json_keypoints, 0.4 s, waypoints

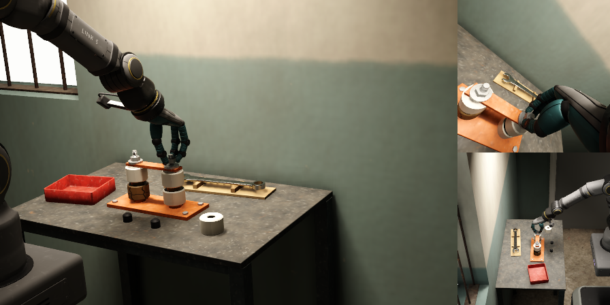R 503 -43 910, 0 0 -100, 97 -25 0, 10, tips 14 28 104, 20 50 105, 5 51 105. Base. Camera -609 -860 1319, 82 50 -28, 51 -86 -6
{"arm": {"points": [503.3, -42.7, 1030.2, 488.4, -38.7, 910.3, 517.7, -46.3, 910.2], "thumb": [13.6, 27.7, 104.2], "index": [19.5, 49.6, 105.4], "middle": [5.2, 51.4, 104.8]}, "base": [0.0, 0.0, 0.000]}

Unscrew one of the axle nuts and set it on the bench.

{"arm": {"points": [503.3, -43.8, 1029.9, 493.7, -47.6, 909.9, 512.9, -41.9, 909.9], "thumb": [12.0, 37.7, 101.2], "index": [18.6, 43.9, 103.5], "middle": [5.5, 46.4, 102.7]}, "base": [-0.1, 0.0, 0.000]}
